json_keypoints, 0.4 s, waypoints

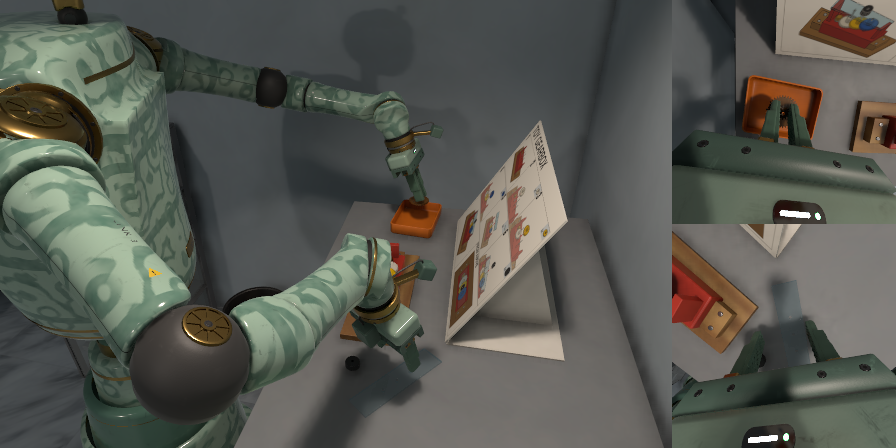R 483 -221 54, 27 17 -95, 52 -85 -1, 58. L 647 238 81, 32 -17 -93, -51 -86 -1, 12. Base. Camera 349 -767 623, 8 86 -51, 99 -12 -6
{"right": {"points": [450.7, -241.4, 167.6, 462.4, -187.4, 54.1, 503.3, -254.4, 53.6]}, "left": {"points": [609.0, 259.0, 192.9, 638.8, 224.3, 80.8, 655.2, 252.2, 81.2]}, "base": [0.0, 0.0, 0.000]}

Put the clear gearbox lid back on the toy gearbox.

{"right": {"points": [449.6, -253.9, 158.2, 461.9, -200.4, 44.4, 502.1, -267.8, 44.2]}, "left": {"points": [609.2, 259.4, 192.8, 642.1, 230.0, 80.7, 652.2, 247.2, 81.0]}, "base": [0.1, -0.1, 0.000]}
